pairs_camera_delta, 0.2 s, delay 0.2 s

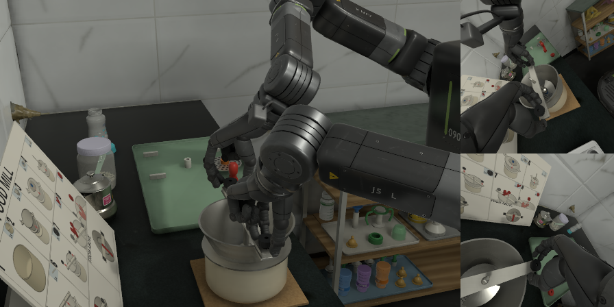R 1 50 946, 1 91 41, -91 -16 39, 34, tips 15 23 124, 24 72 126, 6 72 126, -10 41 61, -22 40 56. L 55 127 773, 1 92 40, 38 37 -85, 33, tips 15 -23 124, 23 -71 126, 6 -71 125, -10 -41 61, -22 -40 55. Base. Camera 589, -1 -91 -41

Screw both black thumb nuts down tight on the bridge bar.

R: position x=+0 y=-1 z=+0 rotation rx=-0.4 ry=-36.9 rz=-16.7 grip=+1 thumb thumb_x=+0 thumb_y=+0 thumb_z=+0 index index_x=+0 index_y=+0 index_z=+0 middle middle_x=+0 middle_y=+0 middle_z=+0 ring ring_x=+0 ring_y=-2 ring_z=+5 little little_x=+1 little_y=-1 little_z=+4 | L: position x=-1 y=+0 z=+1 rotation rx=+0.1 ry=-37.1 rz=-16.3 grip=+1 thumb thumb_x=+0 thumb_y=+1 thumb_z=+0 index index_x=+0 index_y=+0 index_z=+0 middle middle_x=+0 middle_y=+1 middle_z=+0 ring ring_x=+0 ring_y=+2 ring_z=+5 little little_x=+0 little_y=+0 little_z=+3 | base forward=+0 left=+0 turn_left=+0.0
